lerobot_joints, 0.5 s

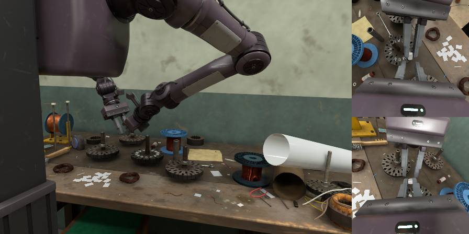R joints 66 38 -112 112 -2 -27 -132, 423 63 901, 40 67 -63, 91 -27 30, 12. L joints 63 49 -84 98 -59 7 17, 438 99 895, -9 -52 -85, -90 40 -15, 24. Torso joints 801. Base. Camera -345 -435 1123, 92 35 -17, 36 -93 3
{"right_j1.pos": 66.4, "right_j2.pos": 38.0, "right_j3.pos": -112.3, "right_j4.pos": 112.0, "right_j5.pos": -2.2, "right_j6.pos": -26.6, "right_j7.pos": -132.3, "right_grip.pos": 11, "left_j1.pos": 63.2, "left_j2.pos": 49.4, "left_j3.pos": -84.5, "left_j4.pos": 97.9, "left_j5.pos": -58.7, "left_j6.pos": 7.5, "left_j7.pos": 17.3, "left_grip.pos": 22, "t1.pos": 801.2, "forward.pos": 0.0, "left.pos": 0.0, "turn_left.pos": 0.0}

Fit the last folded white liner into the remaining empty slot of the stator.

{"right_j1.pos": 86.8, "right_j2.pos": 12.4, "right_j3.pos": -105.4, "right_j4.pos": 88.9, "right_j5.pos": -51.4, "right_j6.pos": -9.3, "right_j7.pos": -115.0, "right_grip.pos": 7, "left_j1.pos": 66.9, "left_j2.pos": 65.7, "left_j3.pos": -80.2, "left_j4.pos": 118.8, "left_j5.pos": -68.6, "left_j6.pos": 4.5, "left_j7.pos": 52.0, "left_grip.pos": 22, "t1.pos": 802.5, "forward.pos": 0.0, "left.pos": 0.0, "turn_left.pos": 0.0}
